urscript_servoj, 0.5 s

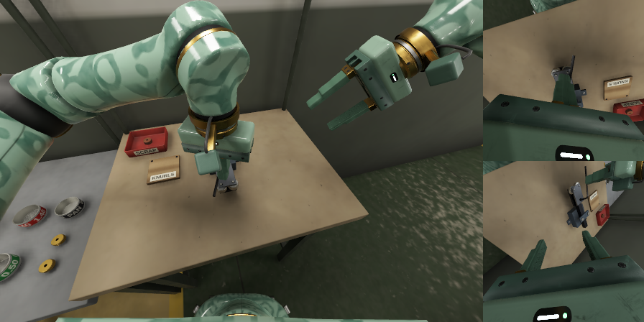R joints 105 59 -71 108 -85 93 25, 474 -170 201, 0 64 -77, 1 77 64, 70. L joints 104 19 -75 117 -127 130 40, 383 39 120, -1 0 -100, 21 98 0, 0. Torso joints 241. Base. Camera 185 0 391, 65 0 -76, 0 -100 0
servoj([1.8369, 1.0224, -1.2391, 1.8811, -1.4881, 1.6290, 0.4400]) # right
rq_move(92) # right
servoj([1.8192, 0.3394, -1.3055, 2.0435, -2.2241, 2.2663, 0.6964]) # left
rq_move(255) # left
set_torso([0.241])
set_base([0.000, 0.000, 0.0000])

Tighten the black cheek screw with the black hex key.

servoj([1.8376, 1.0212, -1.2394, 1.8812, -1.4888, 1.6291, 0.4413]) # right
servoj([1.8277, 0.3935, -1.3069, 2.0550, -2.2111, 2.2635, 0.6577]) # left
rq_move(195) # left
set_base([0.000, 0.000, -0.0003])
